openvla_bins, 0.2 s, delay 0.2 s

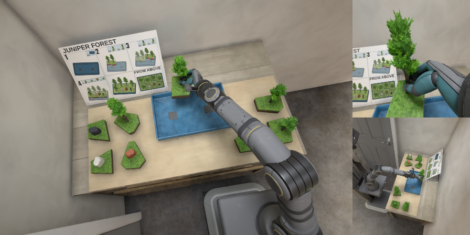R 23 -151 861, -68 5 73, 28 -90 33, 4, tips 14 30 104, 18 46 105, 3 46 105. Base. Camera 961, -7 -36 -93

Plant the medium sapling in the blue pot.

105 142 145 130 119 126 0 128 128 128 128 128 128 128 128 128 128 128 128
